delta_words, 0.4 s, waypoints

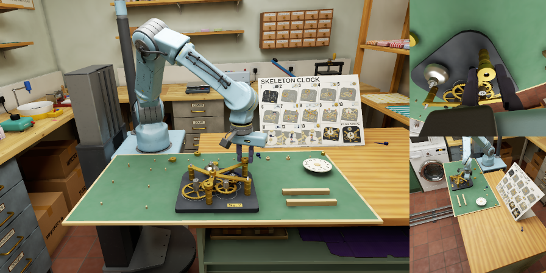R 99 392 768, 1 100 0, 91 -1 -41, 24. Base. Camera 482, -2 38 93, 100 5 0

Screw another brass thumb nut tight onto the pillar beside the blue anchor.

R right 7 down 1 away 9 cw 50 tipleft 1 close 9 B500500500
